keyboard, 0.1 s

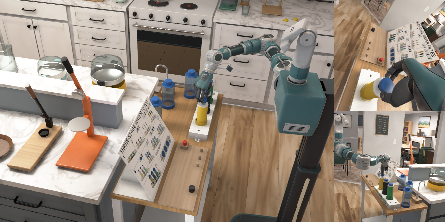R 209 1123 1601, -1 100 0, -57 0 -82, 33, tips 16 22 124, 24 70 125, 6 70 125, -10 43 56, -22 42 51. Base. Camera 2185, 1 60 80, 100 -2 0

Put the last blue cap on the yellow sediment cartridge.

> x15
